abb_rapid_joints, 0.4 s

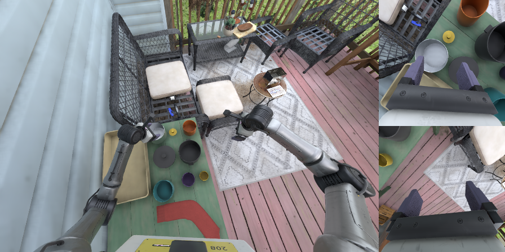R joints 42 48 -54 114 -122 91 -21, 470 -233 285, 14 8 -99, 96 -27 11, 94. L joints 5 21 -12 113 29 -82 151, 474 219 206, 43 -27 -86, -72 -67 -15, 72. Torso joints 549. Base. Camera 219 2 874, 40 1 -91, 4 -100 0
T_ROB_R: MoveAbsJ [42.2,47.8,-54.1,114.5,-122.5,90.7,-20.7], vmax, fine, tool0;
T_ROB_R: g_MoveTo 94.0;
T_ROB_L: MoveAbsJ [4.9,20.7,-11.6,113.2,29.5,-82.2,151.3], vmax, fine, tool0;
T_ROB_L: g_MoveTo 72.0;
Set_torso [548.6];
Set_base [0.0,0.0,0.0];

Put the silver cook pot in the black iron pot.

T_ROB_R: MoveAbsJ [42.3,47.8,-54.1,114.6,-122.4,90.8,-20.6], vmax, fine, tool0;
T_ROB_L: MoveAbsJ [-1.5,12.0,-2.3,112.8,23.7,-73.7,153.9], vmax, fine, tool0;
Set_torso [547.7];
Set_base [-0.2,0.0,0.0];
